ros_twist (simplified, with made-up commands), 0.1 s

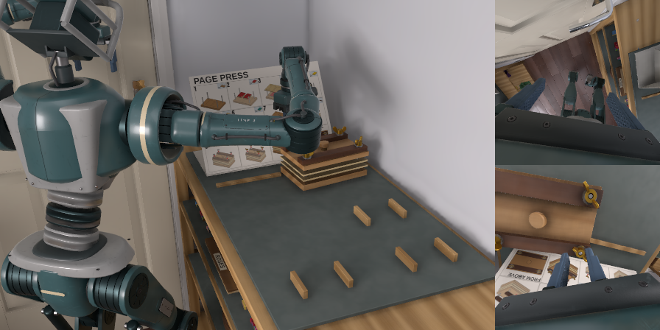R 394 -451 146, -1 1 -100, -88 48 1, 30. L 389 150 310, 0 0 -100, 0 -100 0, 110. Base. Camera -982 -743 708, 86 27 -43, 28 -96 -4

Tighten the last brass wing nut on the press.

right_twist: {linear: {x: 0.025, y: -0.142, z: 0.010}, angular: {x: 0.01, y: -0.01, z: 1.04}}
right_gripper: {position: 0.030}
left_twist: {linear: {x: 0.000, y: 0.000, z: 0.000}, angular: {x: 0.00, y: 0.00, z: 0.00}}
left_gripper: {position: 0.110}
cmd_vel: {linear: {x: 0.000, y: 0.000}, angular: {z: 0.00}}
